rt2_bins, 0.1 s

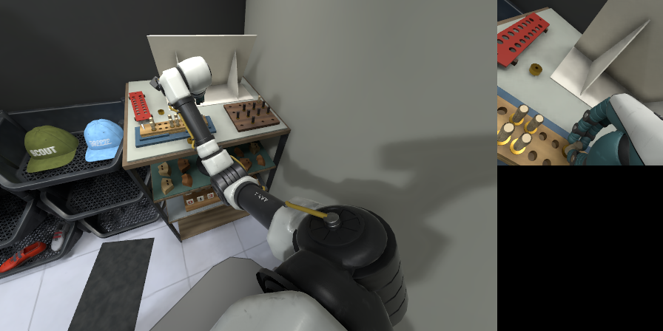R 643 -344 72, 7 -2 -100, 92 -39 7, 4, tips 15 37 124, 24 56 125, 6 56 125, -10 42 57, -22 41 53. Base. Head -46 45. Camera 110 -62 456, 40 -51 -76, -71 -70 9

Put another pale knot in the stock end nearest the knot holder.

0 128 128 128 128 128 128 234 128 126 128 128 130 128 128 130 128 128 128 128 128 128 128 128 128 128 128 128
